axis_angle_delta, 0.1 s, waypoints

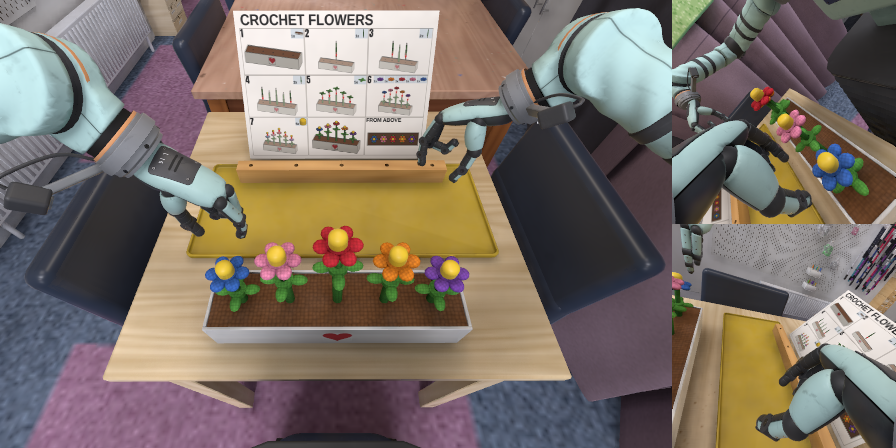R 538 -152 932, -27 21 -94, 64 77 -1, 25, tips 13 14 105, 13 65 106, 5 36 62. L 418 143 941, -1 0 -100, 7 100 0, 25, tips 13 -14 104, 13 -65 105, 5 -36 62. Base. Head 0 40. Camera 206 0 1252, 58 0 -81, 0 -100 0

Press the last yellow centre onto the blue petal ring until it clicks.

right position: -0.1 0.0 0.1; rotation: 0.72 -0.65 -0.25 0.7; thumb: -0.1 0.0 0.0; index: 0.0 0.0 0.0; middle: 0.0 0.0 0.0
left position: 2.3 0.1 -0.3; rotation: 0.00 -0.05 1.00 8.5; gripper: 2.5; thumb: 0.0 0.0 0.0; index: 0.0 0.1 0.0; middle: 0.0 0.0 0.0
head: 0.0 0.4
